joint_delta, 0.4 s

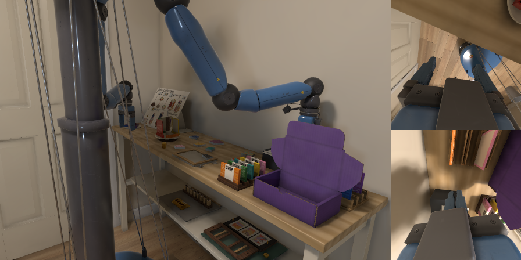R joints 46 25 78 1 -103 44, 433 -576 970, 0 1 -100, -100 -1 -1, 7. L joints 29 -9 112 0 -104 -35, 343 360 922, 0 0 -100, -10 -99 0, 94. Torso joints 806. Base. Camera -573 -799 1253, 78 58 -23, 60 -80 2

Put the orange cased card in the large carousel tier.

R568614304494584605501 L501500500500500499500 B500500500
